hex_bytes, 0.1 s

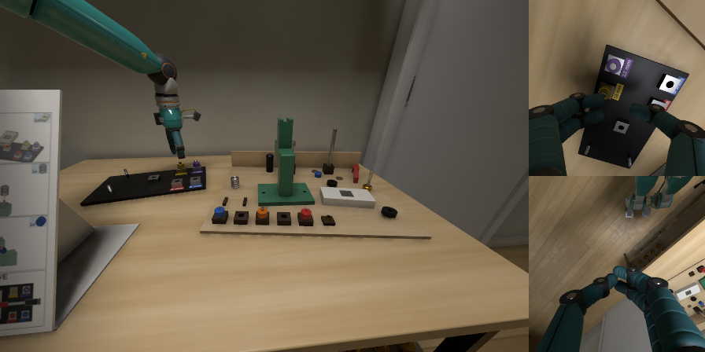R 353 -71 -76, 0 100 0, -80 -1 60, 0, tips 0 -7 145, 12 3 146, -12 3 146. L -271 189 536, -3 100 5, 53 6 -85, 31, tips 0 25 129, 12 -23 130, -12 -23 130. Base. Head 37 26. Camera 265, 0 44 90, 100 0 0

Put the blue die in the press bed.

800800800800800800FFF80080080080080080080080080081C9187F57F67FB80FC11800800800800800800800800800800800800800800
